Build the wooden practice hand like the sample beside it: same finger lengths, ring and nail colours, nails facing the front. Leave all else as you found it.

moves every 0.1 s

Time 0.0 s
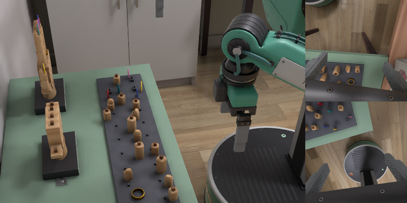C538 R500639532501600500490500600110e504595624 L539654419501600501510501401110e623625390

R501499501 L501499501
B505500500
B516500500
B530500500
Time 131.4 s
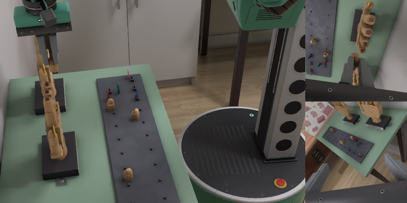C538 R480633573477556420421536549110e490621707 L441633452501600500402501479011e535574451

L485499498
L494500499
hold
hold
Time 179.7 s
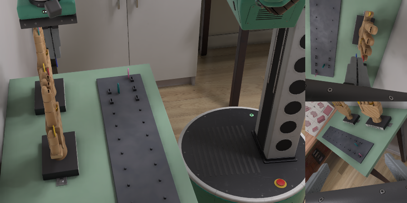C538 R480633573477556420421536549110e490621707 L445627447501600500402501479001e538574449

L487499494
L495499499
hold
L501499501
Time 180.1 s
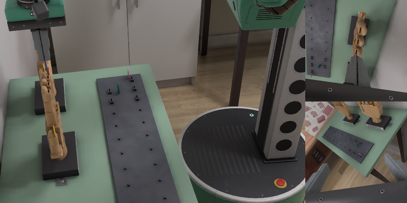C538 R480633573477556420420536548110e490621707 L441627445500600500402500479001e534574451

hold
L501500501
L501503501500500501500
L501507501
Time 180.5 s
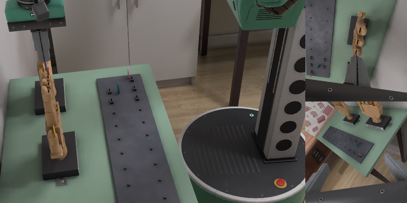C538 R480633573477556420420536548110e490621707 L441628445500600499402500479001e534574451

L502510501499499501500
L502510501
L501507501
L501505501
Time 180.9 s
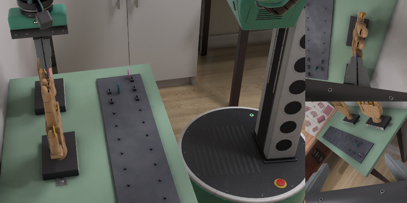C538 R480633573477556420420536548110e490621707 L441632445499600499402499479001e535576449

L500503501
L500501501
L501501501
L501503501
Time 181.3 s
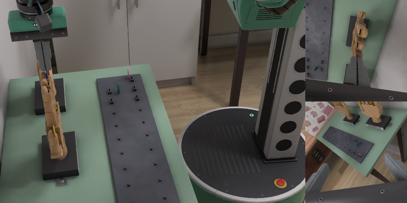C538 R480633573477556420420536548110e490621707 L441633445499600499402499479001e535576449

hold
hold
hold
L501502501
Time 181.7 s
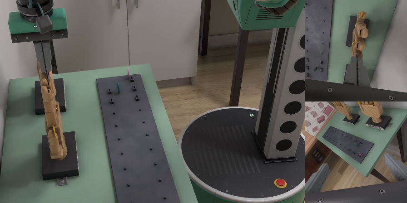C538 R480633573477556420420536548110e490621707 L441634445499600499402499479001e535576449

L502505501
L502507500
L501509500
L501511500
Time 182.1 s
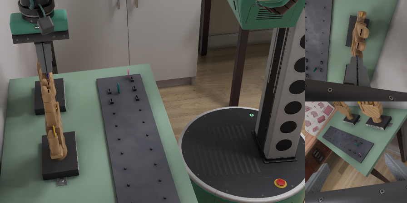C538 R481633573477556420420536548110e490621707 L441635445498600498402498479001e535577449

L501513500
L501514500
L501513499
L501510499
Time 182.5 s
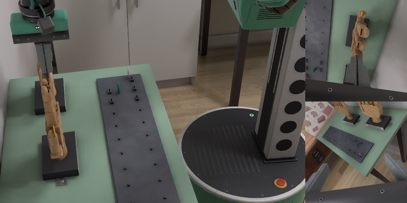C538 R481633573477556420420536548110e490621707 L441635445498600498402498479001e535577449

L501505499
L501502499
L501500499
hold
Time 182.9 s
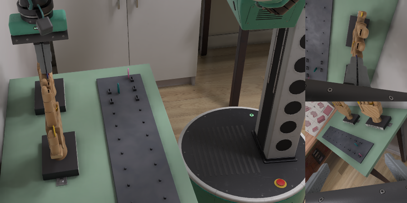C538 R480633573477556420421536548110e490621707 L441635445499600499402499479001e535577449

hold
L501500500500500500513
hold
hold
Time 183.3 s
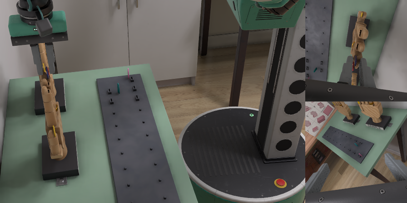C538 R480633573477556420420536548110e490621707 L441635445499600499402499479014e534577449

hold
L502497501
L501492501
L502486502
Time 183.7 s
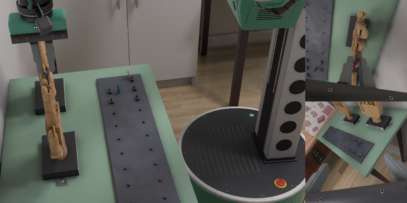C538 R480633573477556420420536548110e490621707 L441633445499600499402499479014e535577449

L508484505
L517486510500501500500
L527495520
L533504530500502500500
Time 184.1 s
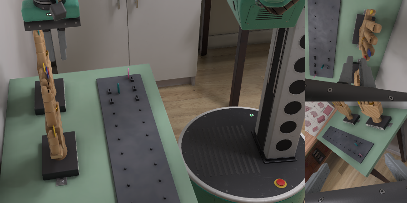C538 R481633573477556420420536548110e490621707 L449630451499600499402499480014e541574447

L534512537500503500500
L531518541500503500500
L527522543500504500500
L525524544500505499500
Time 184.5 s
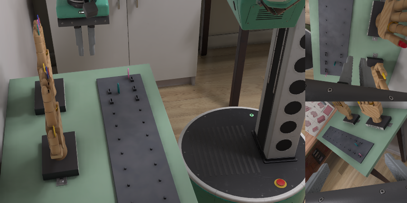C538 R480633573477556420420536548110e490621707 L461639469499600499401498485014e550574443

L523525545501505499500
L521526545501505499500
L518527544500506500500
L517527544500506500500
